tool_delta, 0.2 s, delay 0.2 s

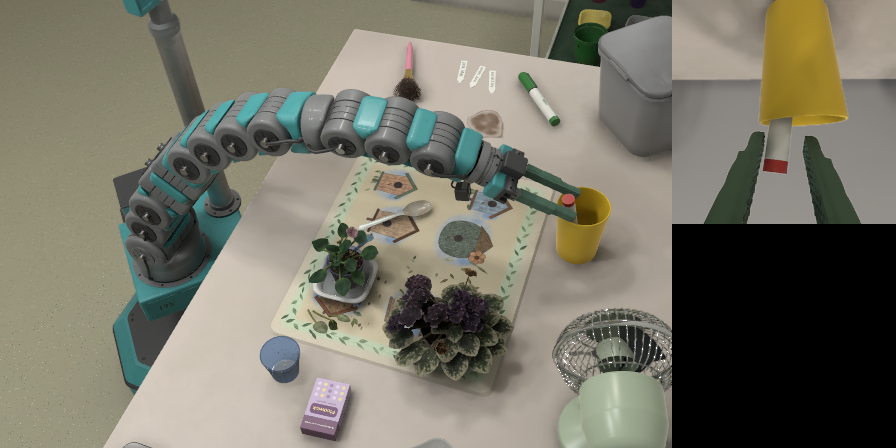R 261 1005 855, 87 43 -23, 31 -12 94, 34. Camera 1894, -9 76 64, 99 11 0

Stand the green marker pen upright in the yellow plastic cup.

R497510476500500499538
